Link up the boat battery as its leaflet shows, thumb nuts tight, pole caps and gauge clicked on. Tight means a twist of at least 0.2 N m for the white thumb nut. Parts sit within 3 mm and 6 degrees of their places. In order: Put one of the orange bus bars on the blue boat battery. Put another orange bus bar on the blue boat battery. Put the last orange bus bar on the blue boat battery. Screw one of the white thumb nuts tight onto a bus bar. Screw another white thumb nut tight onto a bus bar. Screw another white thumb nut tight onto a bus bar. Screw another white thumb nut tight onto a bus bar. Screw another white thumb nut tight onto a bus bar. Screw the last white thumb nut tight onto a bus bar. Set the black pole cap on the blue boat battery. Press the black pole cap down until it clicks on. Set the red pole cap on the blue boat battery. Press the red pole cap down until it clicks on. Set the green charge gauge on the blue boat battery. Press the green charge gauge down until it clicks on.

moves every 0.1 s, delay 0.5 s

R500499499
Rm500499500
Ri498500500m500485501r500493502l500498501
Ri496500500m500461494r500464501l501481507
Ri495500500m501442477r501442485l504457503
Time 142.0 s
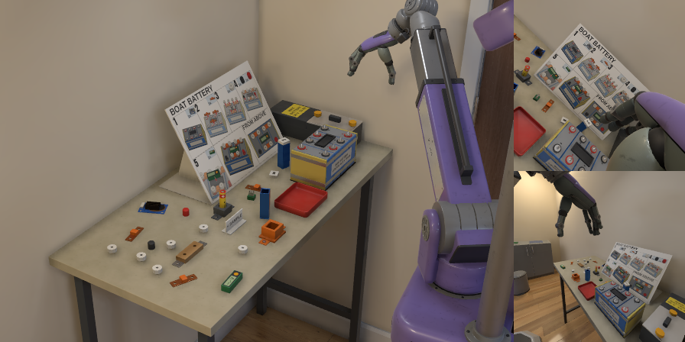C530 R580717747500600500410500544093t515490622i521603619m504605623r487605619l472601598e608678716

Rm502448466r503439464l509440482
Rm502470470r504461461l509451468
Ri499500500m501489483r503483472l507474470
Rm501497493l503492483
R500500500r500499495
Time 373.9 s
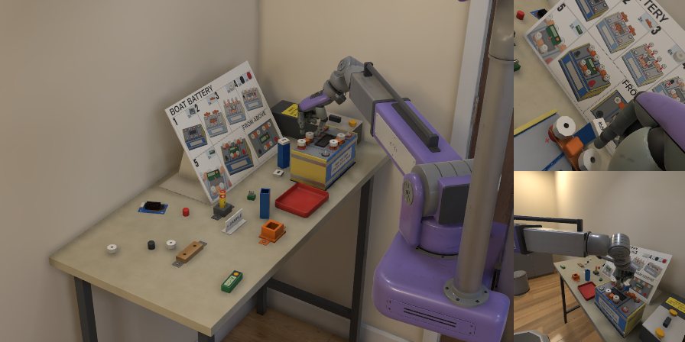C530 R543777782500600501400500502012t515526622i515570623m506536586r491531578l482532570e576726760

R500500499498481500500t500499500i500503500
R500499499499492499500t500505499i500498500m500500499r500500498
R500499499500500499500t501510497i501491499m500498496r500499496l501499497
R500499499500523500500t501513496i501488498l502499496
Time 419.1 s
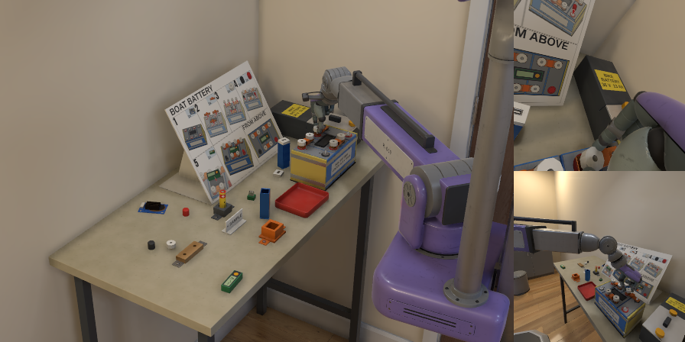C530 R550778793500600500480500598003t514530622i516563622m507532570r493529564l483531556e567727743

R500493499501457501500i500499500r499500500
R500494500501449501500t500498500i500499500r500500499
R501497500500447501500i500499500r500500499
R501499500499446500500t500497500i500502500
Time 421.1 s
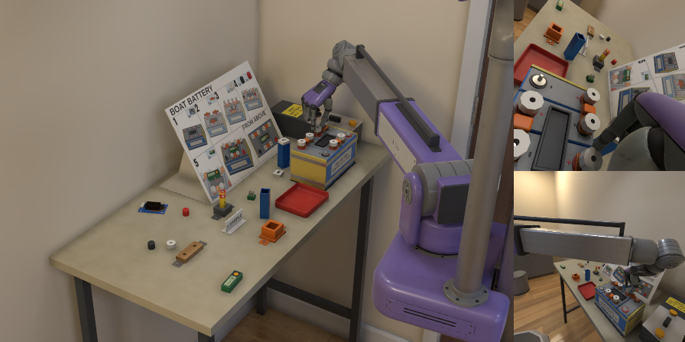C530 R550777793500600500409500458004t514531621i516565623m507535583r492531575l482531567e577727783

R500498499502556500500t504515495m500499496r500499496l500500496
R500498499502557500500m500499496r500499496
R500499499502557500500m500499496r500499496
R500498499502556499500m500500497r500500496l500500499
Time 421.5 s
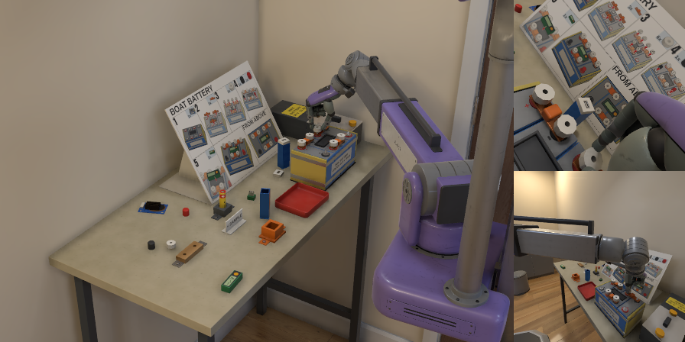C530 R550777793500600499409500541003t514530622i516564622m507532579r492530571l484531562e581727761

R500498498501556499500
R500499499501557499500m500501498
R499499499501557499500
R499498499500556499500
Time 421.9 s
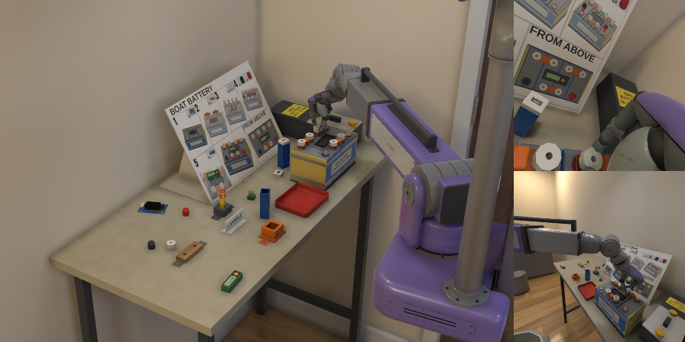C530 R550777793499600500470500595003t515530622i516564622m507532574r492529567l483531558e569727743

R499499499500557499500
R499499499500557499500
R499499499500557499500
R499499500499557500500
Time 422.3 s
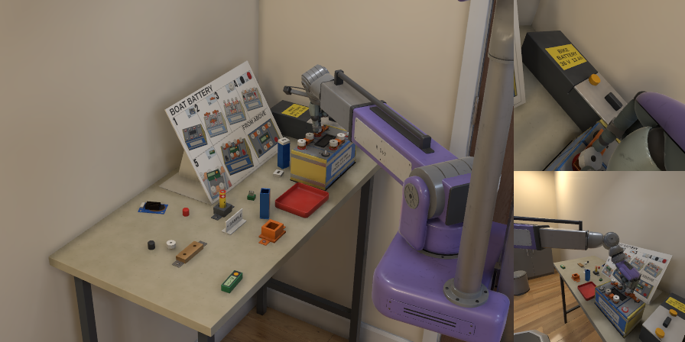C530 R550777793500600500551500586003t515531622i515564622m507532571r492529565l483531557e549727744

R500499500499552500500t502511497i501491498m500500499
R500498500499532499500t501504499i501497499
R500497500499512499500t500499500i500501500m500500501r500500501
Rm500500501r500500501
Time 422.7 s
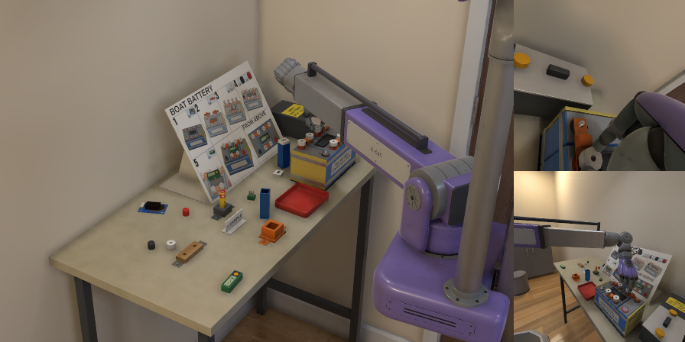C530 R550778793500600501598500519003t516530622i515564622m507532571r492529565l483531557e534727761

Rt501499500r500500499
Rt501499500i499500500r500500499
Rt500497500i499502500
R500498499500496500500t500496500i500503500
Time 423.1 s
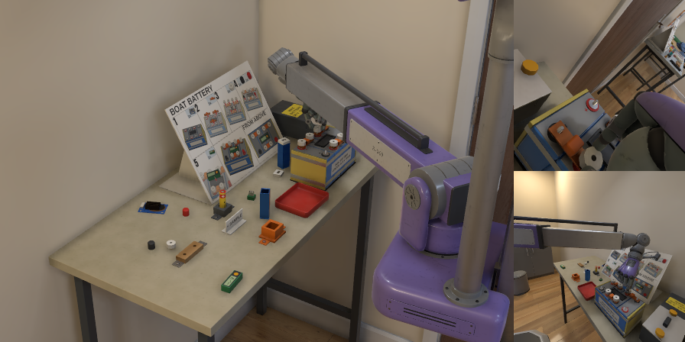C530 R549777793500600500595500470004t515530622i516566623m507532571r492529565l483531557e532727774

R500498499500477500500t500497500r500500501
R500497499500457500500m500500506r500500503l500499505
R501497498500447500500m500500507r499501509l500501509
R501498498501445500500m499502510l500501506
R500499498501445500500m499503508r499501506l500501504
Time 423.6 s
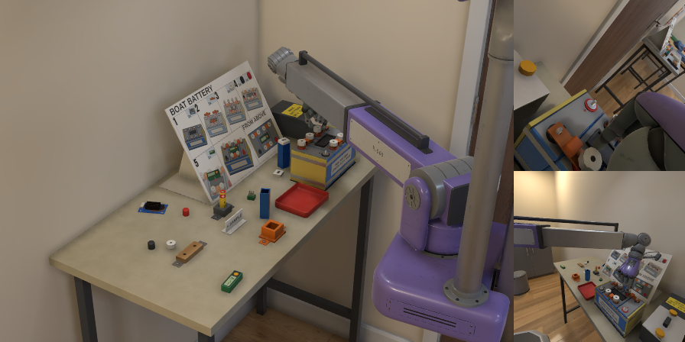C530 R550777793501600500596499470008t516527622i515567623m507532571r492529565l483531557e532727774

R500498499501444500500r499502504l500500502
R501498499501444500500m500501503r500502504l500501506
R501499499502444501500m500501503
R501499499501444501500m500501503l500501502
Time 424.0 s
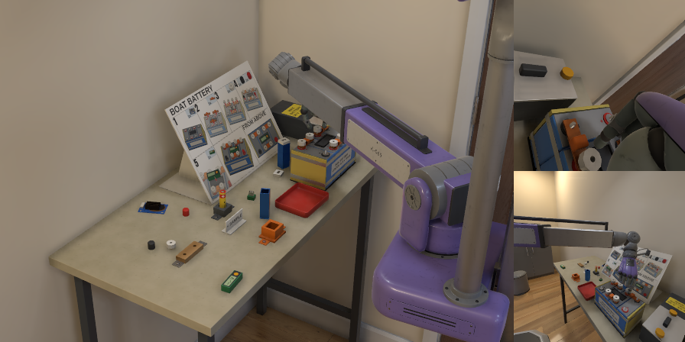C530 R550776793500600499595500532011t516525622i515570623m507532577r492529571l483531563e537726756

R501498500501445501500l500501502
R501499500501445501500
R501499500501444501500
R500499500500443501500
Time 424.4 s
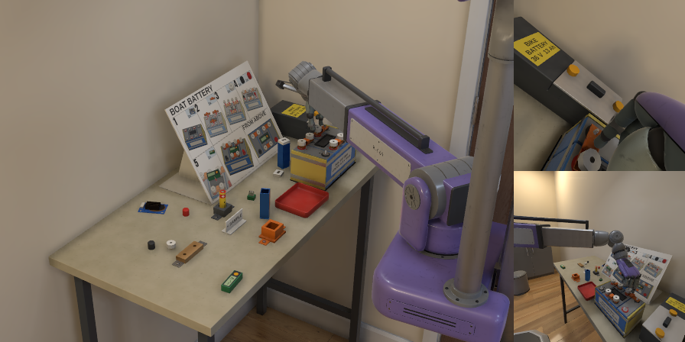C530 R550776793501600499539500592012t516525622i515570623m506535584r491531577l483531568e554726742

R500499500500444502500l500500501
R500499500499445502500
R500499499499444501500
R500499500499445500500
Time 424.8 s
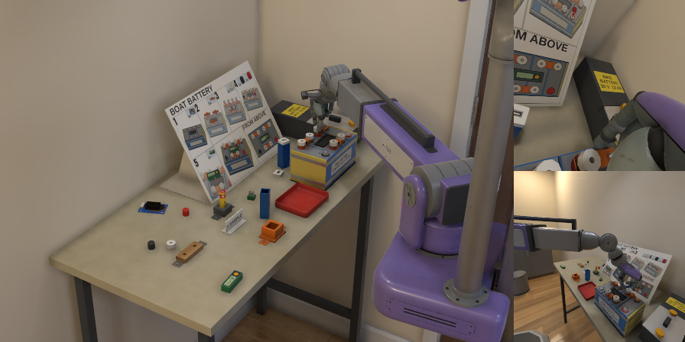C530 R550776793501600500459500591013t516525622i515570623m506536586r492532578l482532570e573726746

R500500500499445500500t500502500i500501500
R500501500499445500500t500505500i500498500
R500501499499447500500t499505500i500494500
R500501499498464500500t499504500i500493499
